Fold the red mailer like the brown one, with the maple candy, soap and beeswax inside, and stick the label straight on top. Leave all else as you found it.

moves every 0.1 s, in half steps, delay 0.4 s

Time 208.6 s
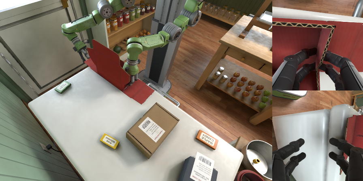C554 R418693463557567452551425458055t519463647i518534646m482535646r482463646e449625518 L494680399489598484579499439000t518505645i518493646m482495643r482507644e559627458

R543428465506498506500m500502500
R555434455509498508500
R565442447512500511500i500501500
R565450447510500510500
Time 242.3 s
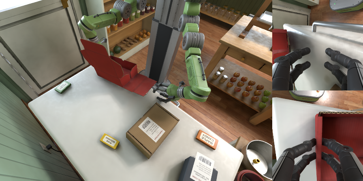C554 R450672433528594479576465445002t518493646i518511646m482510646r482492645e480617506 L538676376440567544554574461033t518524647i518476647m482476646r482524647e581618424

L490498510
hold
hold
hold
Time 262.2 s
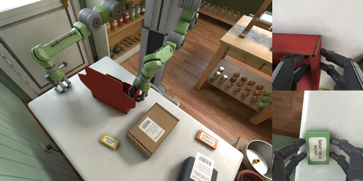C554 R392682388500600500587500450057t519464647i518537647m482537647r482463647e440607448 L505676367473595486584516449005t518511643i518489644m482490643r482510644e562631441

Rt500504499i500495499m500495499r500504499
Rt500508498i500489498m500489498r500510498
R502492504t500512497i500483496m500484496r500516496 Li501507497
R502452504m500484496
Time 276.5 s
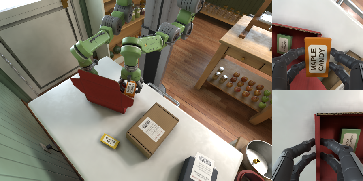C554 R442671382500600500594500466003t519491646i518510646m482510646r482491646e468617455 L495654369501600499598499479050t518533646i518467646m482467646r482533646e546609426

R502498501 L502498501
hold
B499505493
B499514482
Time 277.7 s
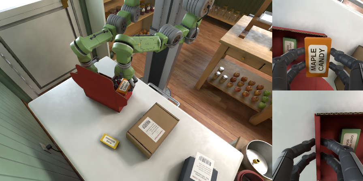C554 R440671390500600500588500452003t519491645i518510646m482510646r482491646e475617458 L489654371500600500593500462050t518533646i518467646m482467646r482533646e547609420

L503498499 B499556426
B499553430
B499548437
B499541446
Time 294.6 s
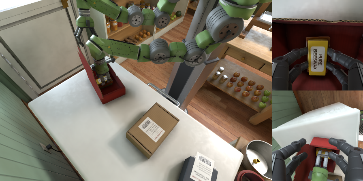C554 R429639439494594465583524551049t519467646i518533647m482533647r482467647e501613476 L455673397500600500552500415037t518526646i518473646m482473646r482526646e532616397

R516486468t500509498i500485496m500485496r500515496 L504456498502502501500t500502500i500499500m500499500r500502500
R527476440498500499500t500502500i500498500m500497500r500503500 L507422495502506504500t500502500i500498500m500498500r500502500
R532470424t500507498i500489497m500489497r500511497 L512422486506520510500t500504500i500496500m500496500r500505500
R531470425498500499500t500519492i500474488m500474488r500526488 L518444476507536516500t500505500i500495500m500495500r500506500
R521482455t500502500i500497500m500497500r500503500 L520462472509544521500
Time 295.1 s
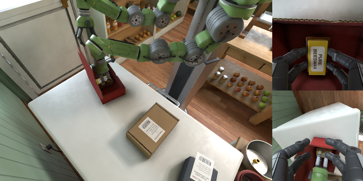C554 R429639439494594465583524551032t519477646i518524647m482524647r482476647e501613476 L455673397500600500552500415040t518528646i518472646m482472646r482528646e532615397

R509492484t500494503i500510504m500510504r500490504 L520474472509546521500t500503500i500497500m500497500
L519480474506544522500
Rt500495502i500509503 L517480473505544524500
L520480472502544524500
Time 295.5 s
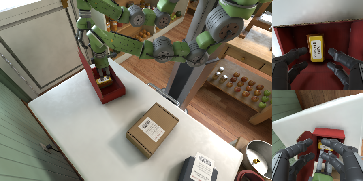C554 R435633425495593464583524551008t519486643i518510642m482510643r482490643e503610470 L456658395493600504539506408048t518532646i518468646m482468646r482532646e536612395

L521478471498544524500
L520476468496542523500
L522476464493542524500
L523474463488544521500
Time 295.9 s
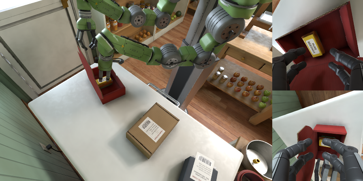C554 R435633422495593464583524551022t519481646i518519646m482519646r482481646e503610469 L460653389479597514504515401053t518534646i518466646m482466646r482535646e545618390

L523470460485544519500
L522466457480544514500
L524464454476544510500
L525462452474542506500
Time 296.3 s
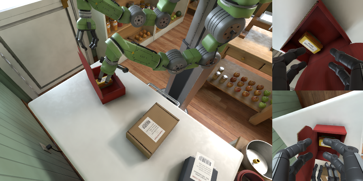C554 R435633422495593464583524551024t519480647i518520647m482520646r482481647e503610469 L464648382467592520470510405053t518535646i518466646m482466646r482535646e552623386

L526462450473540503500
L525460448471540502500
L523464451472538500500
Re497502498 L516476472482524499500e498476492
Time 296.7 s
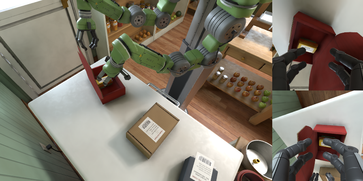C554 R435633422495593464583524551024t519480647i518520647m482520646r482480647e503610469 L468641373463591519440492421053t518535646i518466646m482466646r482535646e554623383

hold
hold
L502500501
hold
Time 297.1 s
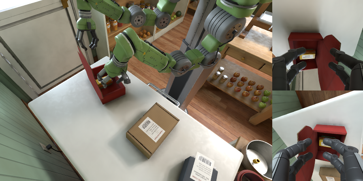C554 R435633422495593464583524551024t519480647i518520647m482520646r482480647e503610469 L473633361466593511419477446053t518535646i518466646m482466646r482535646e553618380

hold
hold
R502498504 L502500501
hold
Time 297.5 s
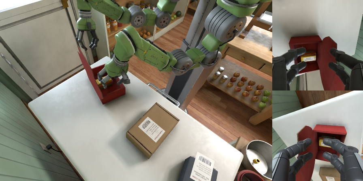C554 R435633422495593464583524551024t519480647i518520647m482520646r482480647e503610469 L474632360467594509417476449053t518535646i518466646m482466646r482535646e553616380

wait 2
R478486485508502491500 L478486485509502489500t500495500i500505500m500505500r500495500
R456472473516502479500 L454472472515502478500t500489500i500511500m500511500r500489500
R446476465518502476500 L444478466517502475500t500489500i500512500m500512500r500488500
R449492464517502478500 L447494468516500477500t500495500i500505500m500505500r500495500
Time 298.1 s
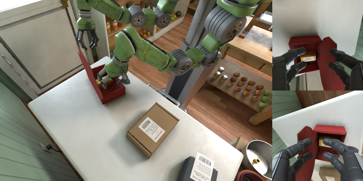C554 R435633423495593464583524551024t519480647i518520647m482520646r482480647e503610469 L474632360467594509418476449053t518535646i518466646m482466646r482535646e553617380

R465504473513500485500 L462506478511500481500t500488497i500517495m500517495r500482495
R490518485506500494500 L484520496505500491500t500497500i500503500m500503500r500497500
R509532492501500498500 L499532511t500492498i500512497m500511497r500488497
R516536495 L503536515t500482493i500525489m500525489r500475489e495528504
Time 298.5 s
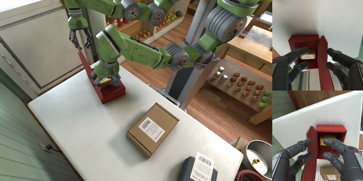C554 R428629418507596473585509551024t519480647i518520647m482520646r482480647e491595462 L466629356480596518414491449035t518525646i518474646m482474646r482526646e542603373

R512530495e502520497 L500532512t500499500i500502500m500502500r500497500e498516503
R504518498e501508498 Lt500508504i500489505m500489505r500511505
Re498502499 L499514502t500513505i500482507m500484506r500515506
R500504500 Lt500506502i500489503m500490503
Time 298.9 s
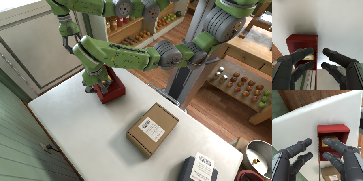C554 R423634414515597479586498552024t519480647i518520647m482520646r482480647e484590457 L460634353489597524414502449019t518518645i518483645m482483645r482517645e534598370

Lt500501500i500497500m500497500r500503500
hold
Li500501500m500501500
R509496505 L507496504
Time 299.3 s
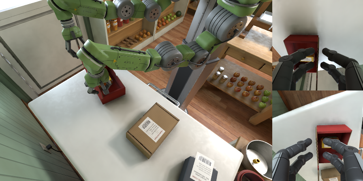C554 R424638413515597479586498552024t519480647i518520647m482520646r482480647e485593457 L460638355488597523414502449020t518519647i518483646m482482646r482517646e535601371

R507496504 L507496504
hold
hold
R503498502
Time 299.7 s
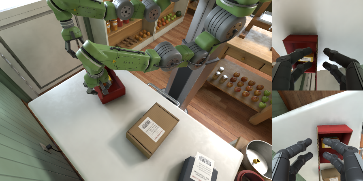C554 R424638413515597478586498552024t519480647i518520647m482520646r482480647e485593457 L459638355488597523414501449025t518520647i518480646m482479646r482520647e535601371

hold
Rt500505500i500495500m500495500r500505500 Lt500495500i500505500m500505500r500495500
L502500501
Rt500505500i500495500m500495500r500505500 L500500500t500495500i500505500m500505500r500495500
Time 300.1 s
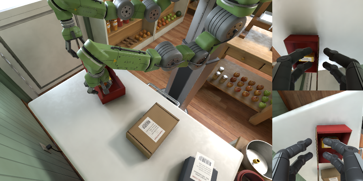C554 R425638413515597478586498552024t519480647i518520647m482520646r482480647e485593457 L460638355488597523414502449025t518520647i518480647m482480647r482520647e535601371

Rt500505500i500495500m500495500r500505500 Lt500495500i500505500m500505500r500495500
Rt500505500i500495500m500495500r500505500 L503498499501498498500t500495500i500505500m500505500r500495500
Rt500505500i500495500m500495500r500505500 Lt500495500i500505500m500505500r500495500
Rt500505500i500495500m500495500r500505500 L502498501500500500500t500495500i500506500m500505500r500495500
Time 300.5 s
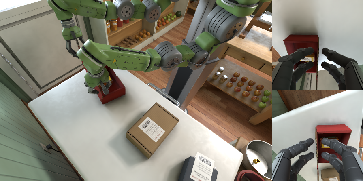C554 R425638413515597478586498552016t519485647i518516647m482516647r482484647e485593457 L460638355488597523414502449016t518516647i518484647m482484647r482516647e535601371

Rt500505500i500495500m500495500r500505500 Lt500495500i500506500m500505500r500495500
Rt500505500i500494500m500495500r500505500 L503498502t500495500i500506500m500501500r500495500
Rt500502499i500497499m500497499r500503499 Lt500499499i500503499m500503499r500499499
R507498504499510502500t500505497i500492496m500493496r500507496 L505498503499490502500t500496497i500507496m500508496r500495497
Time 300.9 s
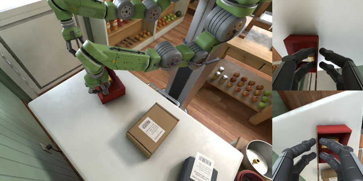C554 R425638413515597478586498552004t519490647i518511647m482511647r482490647e485593457 L460638355489597524415503448005t518510647i518489647m482489647r482511647e535600370

R514500508499530502500 L511498509499470502500t500495497i500508496r500494497
R520498509499546502500i500494497m500494497 L516498512499454502500i500506497m500507497r500495498
R523496508499552502500 L519496515498448503500t500495498
R524498507499554502500 L518498517498446503500
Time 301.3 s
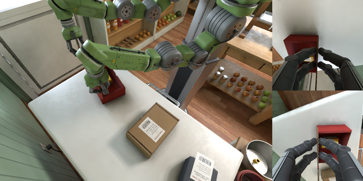C554 R425638413514597478586499551000t519492647i518508648m482508647r482492647e485593457 L460638355488597523415502447000t518508647i518492648m482490647r482508647e535600371

R522500506499556502500t500505498r500504499 L515500518499444502500
R521500503499556502500 L511500518499444502500
R521500500497554501500 L508500518501446503500
R522500498496554502500 L508500518501446503500
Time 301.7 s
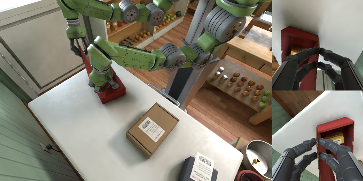C554 R428638415504597474598501519000t519492647i518507646m482509646r482493646e492598460 L462638357479596516437500422000t518508647i518493646m482491647r482506646e541605374

R523500497496554502500 L509500521501446503500
R522500494497554501500 L507500520501444503500e511516522
R521500491497554501500e512506495 L505500519501444503500e503520520
R518500489497556501500e528504495 L501500519500446504500e501514519
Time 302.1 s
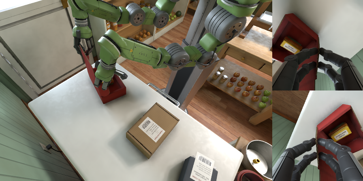C554 R432638415492596474597502478000t519492647i518507646m482508646r482493647e501604463 L464638360473596506474498403000t518509647i518493646m482491647r482507646e547609380

R518500489496556500500 L498500520500446504500e501506519
R518500489495554502500i500496498r500506497 L498500520502446504500e496506519
R516500488495554502500 L498500520502446504500e491506516
R518504492493544505500 L504504518500456509500
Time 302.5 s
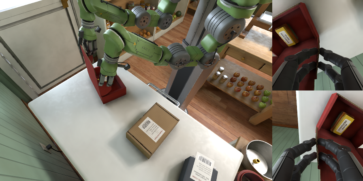C554 R435638414480595478580503440000t519492647i518507646m482508646r482492647e509608463 L465638364471595494515498401000t518508647i518493646m482491646r482507646e550612385

R523510504487522515500 L515508518492476518500
R532516513483506525500 L529514521485494526500
R538520519483500530500 L536520522481500530500
R537524521481500533500 L534524521481500533500
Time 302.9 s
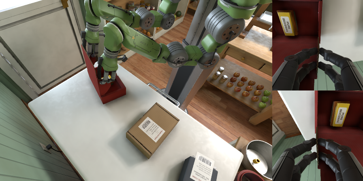C554 R438638412471594484550500413000t519492647i518507646m482508646r482493647e515609462 L465638367472595483553500415000t518508647i518493646m482492646r482507646e550613389

R533530519479500534500 L532530520480498535500
R532536516479502534500 L532534520478498536500
R531540518478500536500 L530538519478500536500
R528540516479498537500 L528538516478502536500
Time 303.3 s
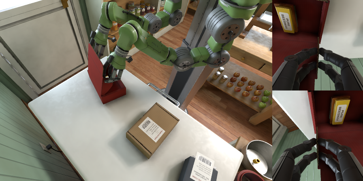C554 R444641415453585475545498410000t519492647i518507646m482508646r482492646e528620469 L470641371456585471558502419000t518508646i518493646m482492646r482507646e562624394

R523542516484496537500 L525538512475504532500
R519542515487494536500 L522540510474506529500
R517544514487492536500 L520540509473508528500
R514542512487494534500 L517538507475508527500
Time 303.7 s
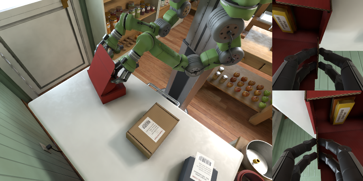C554 R450647418434565463545495411000t519492647i518507646m482508646r482493646e547634482 L476647375436565459558506419000t518508646i518493646m482492646r482508646e583638397

R511538509490496529500 L513534505480506523500
R508532507492498523500 L509528505483502518500
R504526505492498518500 L505524503487500515500
R502520504493498512500 L502516504491502511500
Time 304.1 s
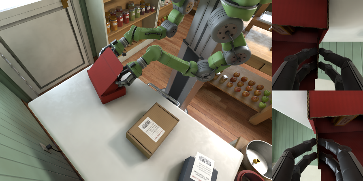C554 R454654421421541454549497413000t519492647i518507646m482508646r482493646e562642494 L480655376423541452553502416000t518508646i518493646m482492646r482507646e601645395

R503512502 L502508504496502507500
R502506501 L502502501
Lt500494497i500504498m500505498
hold
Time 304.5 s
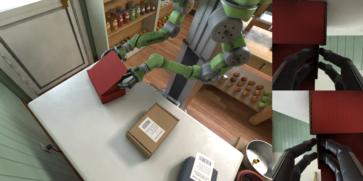C554 R455659422417525450551500414000t519492647i518507646m482508646r482493646e569645499 L482660377417525450552500414000t518508646i518493646m482492646r482508646e608649393

hold
Rt500506498i500496499r500505498
L497500501
L496502500
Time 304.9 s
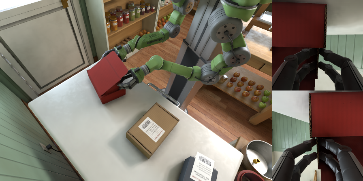C554 R455660422417524450551500414000t519492647i518507646m482508646r482493646e570646499 L482660377416523450551500414000t518508646i518493646m482492646r482508646e610649393

L496502500
hold
hold
Rt500505497i500495498 Lt500495498i500505498m500504498
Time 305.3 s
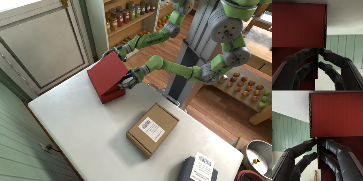C554 R455660422417524450551500414000t518493647i518508647m482508646r482493646e570646499 L482660377416523450551500414000t518508646i518492646m482492646r482508646e609649393

Rt500502499i500498499m500497499r500502499 L501498503501498498500t500497499i500503499m500502499r500497499
R501498503t500499500i500501500m500501500r500499500 L502496505502498497500t500501500i500499500m500499500r500501500
R501496503501500498500 L500494504502500497500
R501494503502500497500t500499500i500502500m500502500r500499500 L502494504503500495500t500501500i500498500m500498500r500502500
R513490510503500495500t500498500i500503500m500502500r500498500 L516488509t500501500i500497500m500497500r500502500
R528484516503500495500t500497500i500504500m500504500r500497500 L529484518502500497500t500503499i500496500m500496500r500503500
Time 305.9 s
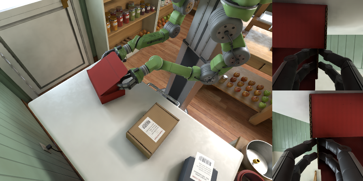C554 R455660422417524450551500414000t518492647i518508647m482508646r482492646e570646499 L481661377417523450552500414000t518508646i518492646m482492646r482508646e609649393

R537478521t500491500i500509500m500509500r500491500 L536482522503500495500t500505499i500494500m500495500r500505500
R538474522504500498500t500488500i500512500m500513500r500487500 L538480514503500495500m500496500
R540450515509498500500m500510500 L540486474505502496500
R540428507516494504500 L536492436509506496500t500501501
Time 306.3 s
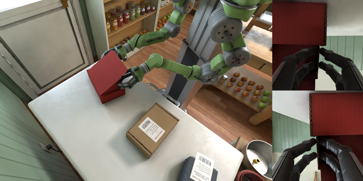C554 R456659424417527451551500414004t518490647i518510647m482510646r482491646e571645500 L482659378418527450552500415004t518511647i518490646m482490646r482510647e609649393

R533430486529490510500 L501494425518512492500r500501500
R524444470540486514500 L462494433527518488500m500499500
R515454460547482515500 L436494434533520486500
R511456456550480517500 L425494434537522484500
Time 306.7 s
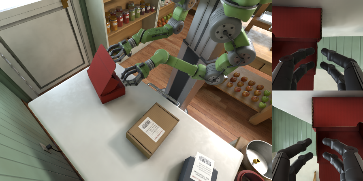C554 R464652428418530451552502415026t518479647i518521647m482521646r482479646e577640505 L490656379418531451551500414014t518515646i518485646m482486646r482515647e616645391

R513456452553478516500 L418494438539526480500
R517454450553476516500 L417496439541528480500
R520452449553474516500 L420500446547528478500
R520452449551472515500 L424508459550526477500
